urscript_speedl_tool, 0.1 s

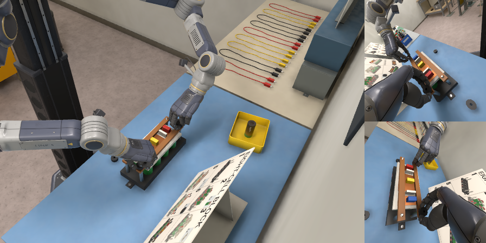R -89 774 536, -1 100 0, 92 1 39, 18, tips 15 28 124, 24 60 125, 6 62 125, -10 42 56, -22 42 51. L 33 775 717, 0 100 1, 72 -1 70, 18, tips 15 -30 124, 24 -63 125, 6 -62 125, -10 -42 56, -22 -42 51. Base. Camera 889, 4 73 68, 100 -5 0

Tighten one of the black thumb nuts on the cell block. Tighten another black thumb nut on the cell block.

speedl(in_tool([0.002, -0.005, 0.001, 0.01, 0.02, 1.59]), a=5) # right
rq_move(248) # right
set_thumb([0.000, 0.000, 0.000]) # right
set_index([0.000, 0.000, 0.000]) # right
set_middle([0.000, 0.000, 0.000]) # right
set_ring([0.000, 0.000, 0.000]) # right
set_little([0.000, 0.000, 0.000]) # right
speedl(in_tool([-0.001, -0.004, -0.002, 0.00, 0.01, 1.60]), a=5) # left
rq_move(247) # left
set_thumb([0.000, 0.000, 0.000]) # left
set_index([0.000, 0.000, 0.000]) # left
set_middle([0.000, 0.000, 0.000]) # left
set_ring([0.000, 0.000, 0.000]) # left
set_little([0.000, 0.000, 0.000]) # left
set_base([0.000, 0.000, 0.00])
